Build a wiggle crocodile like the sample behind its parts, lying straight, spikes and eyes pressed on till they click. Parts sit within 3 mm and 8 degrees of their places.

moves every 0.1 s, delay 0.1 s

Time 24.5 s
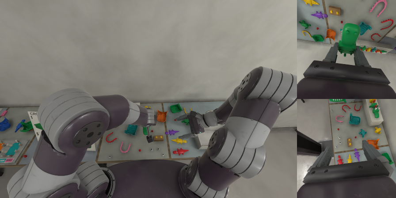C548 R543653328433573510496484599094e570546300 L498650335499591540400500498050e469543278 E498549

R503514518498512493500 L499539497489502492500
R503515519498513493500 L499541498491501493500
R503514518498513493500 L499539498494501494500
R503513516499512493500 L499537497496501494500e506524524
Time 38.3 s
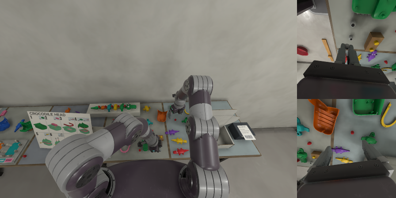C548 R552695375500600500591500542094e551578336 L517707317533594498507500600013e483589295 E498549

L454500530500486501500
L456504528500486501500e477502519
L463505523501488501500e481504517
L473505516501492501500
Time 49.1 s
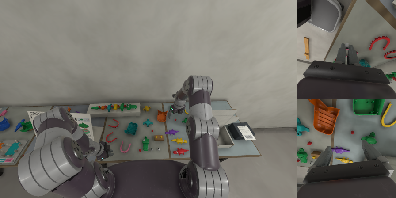C548 R552695375500600500591500542094e551579337 L439707308529595513462499592013e425583297 E498549

L550495519500505499500
L554498520500506499500
L555499520500505499500
L554499520501505499500
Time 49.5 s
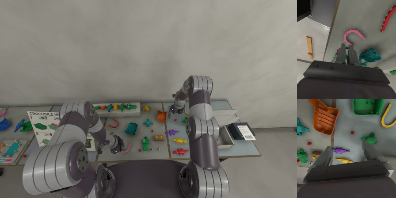C549 R552695375500600500591500542094e551579336 L459704315529595509469500595013e443580303 E498549

L554499519501505499500
L554498520500505498500
L554499520500506498500
L550503519500506499500
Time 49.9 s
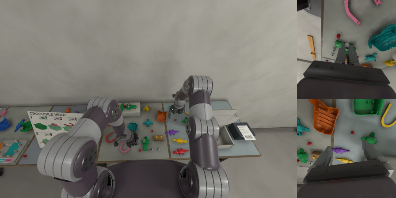C549 R552695375500600500591500542094e551579336 L481704325530595507475500597013e461581309 E498549

L545507516500505499500
L533508511501503499500
L520508507501502499500
L508504503
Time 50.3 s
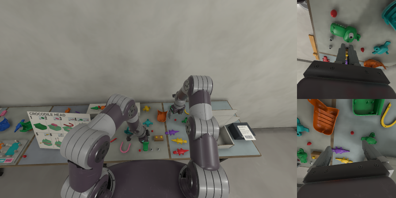C549 R552695375500600500591500542094e551579336 L500708332531595505483500598013e475584314 E498549

L502501500
L499500499500500500500
hold
hold
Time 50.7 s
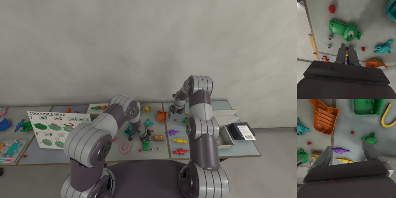C549 R552695375500600500591500542094e551579336 L502709333531595505483500599013e477586315 E498549

hold
hold
hold
L499499499
hold
L499499499
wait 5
L498502498
L498505498
L498506499
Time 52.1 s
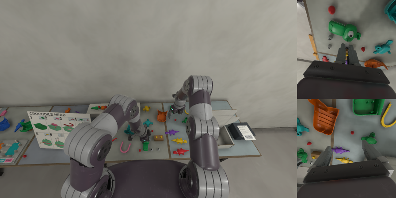C549 R552695375500600500591500542094e551579336 L501709332531595505483500599013e477586315 E498549

L498506499
L499505499
L500503499
L501502499
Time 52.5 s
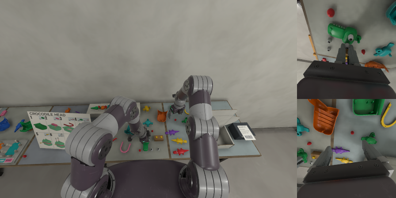C549 R552695375500600500591500542094e551579336 L501712332531595505483500599013e476589315 E498549

L500503499
L500505499
L500506499
hold
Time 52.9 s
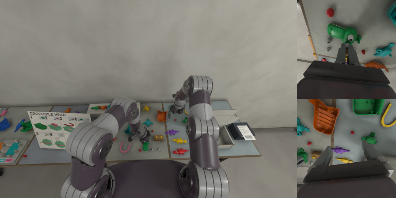C548 R552695375500600500591500542094e551579337 L501712333531595505483500599013e477590316 E498549

hold
hold
hold
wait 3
L500502499
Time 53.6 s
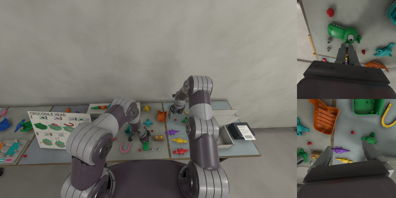C548 R552695376500600500591500542094e551579337 L501712333531595505483500599013e477590316 E498549

L500498499
L500497499
L500498499
hold
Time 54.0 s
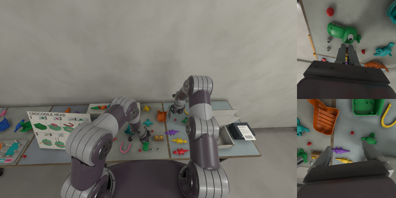C549 R552695375500600500591500542094e551579336 L501712332531595505483500599013e477589315 E498549

L499501499
L499502499
L500503499
hold
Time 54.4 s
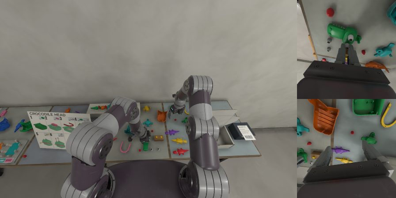C549 R552695375500600500591500542094e551579336 L501712333531595505483500599013e477589315 E498549

L499500499
hold
hold
hold
L500500499
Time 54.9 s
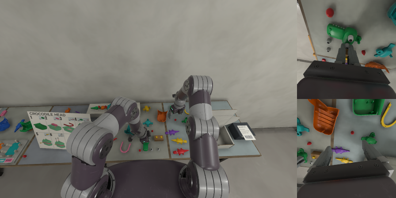C549 R552695375500600500591500542094e551579336 L501713333531595505483500599013e477590315 E498549

L500501499
L500502499
L499502499
hold
hold
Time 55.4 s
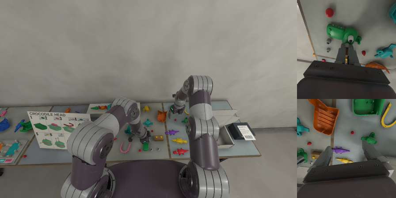C549 R552695375500600500591500542094e551579336 L501713333531595505483500599013e477591316 E498549

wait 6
L499500499
hold
hold
L500499499500500500510
hold
hold
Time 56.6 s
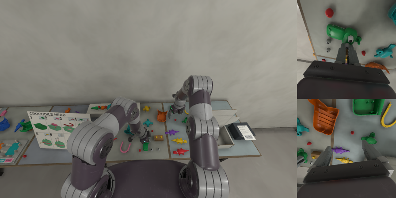C549 R552695375500600500591500542094e551579336 L501713333531595505483500599017e477591316 E498549

hold
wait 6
L499499499500500500477
hold
hold
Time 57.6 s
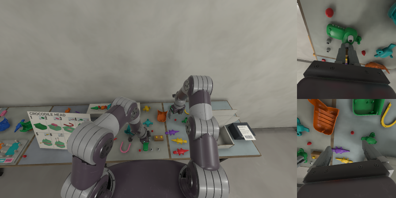C549 R552695375500600500591500542094e551579336 L501713333531595505483500599013e477591316 E498549

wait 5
L499500498
L499501498
hold
hold
hold
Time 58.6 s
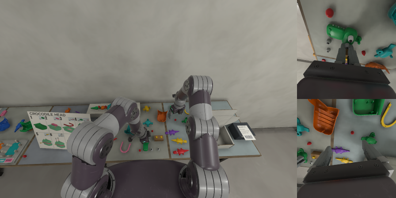C549 R552695375500600500591500542094e551579336 L501713333531595505483500599013e477591316 E498549

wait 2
L500503499
L500506498
L500508498
L500510498
L500511498
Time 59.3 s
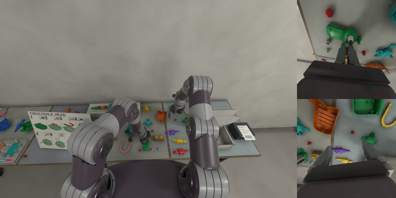C548 R552695375500600500591500542094e551579337 L501714333531595505483500599013e477591316 E498549

L500512498
L500512498
L500513498
hold
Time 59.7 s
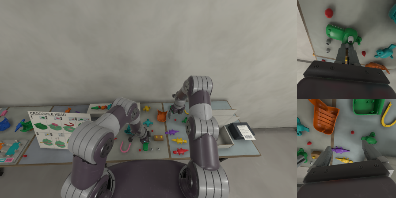C548 R552695376500600500591500542094e551579338 L501714334531595505483500599013e477592317 E498549

L500511498
L500506498
L499502498
L499501498
hold
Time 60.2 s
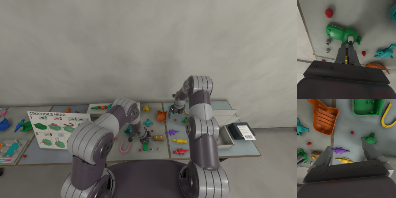C549 R552695375500600500591500542094e551579336 L501714333531595505483500599013e477591316 E498549

hold
hold
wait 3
L499499499
hold
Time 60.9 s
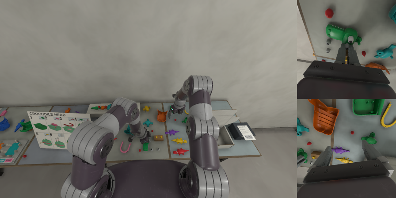C549 R552695375500600500591500542094e551579336 L501714332531595505483500599013e477591316 E498549

hold
L500499499
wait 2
R499499499500500500473 L499500499500500500514
hold
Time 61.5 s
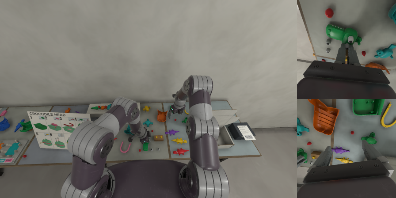C549 R552695375500600500591500542094e551579336 L501714333531595505483501599013e477591316 E498549

hold
hold
R501500499 L500498498
R506502500500503500500 L499492498
